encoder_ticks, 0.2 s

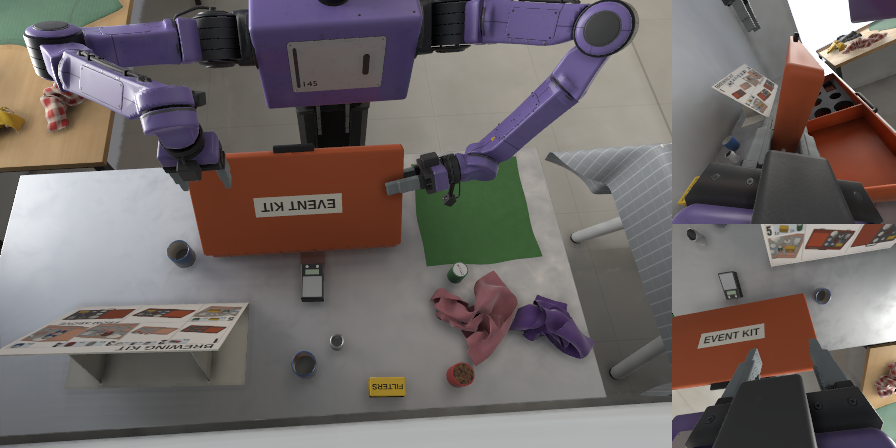R joints 138 70 69 123 -18 -128 99, 380 -269 363, 0 0 -100, -1 -100 0, 69. L joints 136 51 -1 134 -142 56 -41, 329 105 201, 10 -98 -16, -80 1 -59, 34. Torso joints 838. Base. Camera 817 -49 1111, -40 2 -92, 8 100 -1
3614,2847,2835,3445,1843,591,3170,69,3592,2628,2037,3576,433,2682,1587,34,838,0,0,2048

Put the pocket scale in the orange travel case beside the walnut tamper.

3614,2847,2835,3445,1842,591,3169,69,3577,2651,2037,3580,424,2673,1548,33,838,0,0,2048
